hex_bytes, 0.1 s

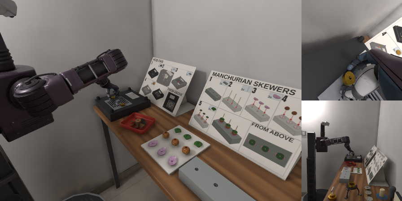R -268 425 936, 0 100 0, 58 0 81, 37, tips 12 15 105, 20 63 105, 5 64 106, -9 34 55, -18 34 49. Base. Camera 491, -2 44 90, 100 5 0

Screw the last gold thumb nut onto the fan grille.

7FA7FE79E8008008007E68087C480080084D8008008417FF800800800800800800800800800
